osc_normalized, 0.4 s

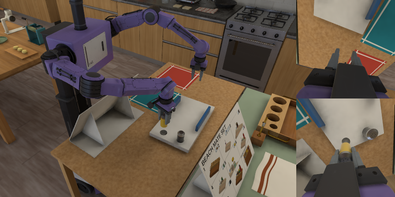R 583 -105 923, 0 0 -100, 92 -40 0, 37. L 639 312 952, 0 0 -100, -100 -4 0, 40. Base. Camera 862 -918 1724, -33 72 -61, 91 42 0

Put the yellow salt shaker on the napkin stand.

[0.005, -0.001, -0.152, 0.000, 0.000, 0.000, 0.42, 0.000, 0.000, 0.000, 0.000, 0.000, 0.000, 0.16, 0.000, 0.000, 0.000]
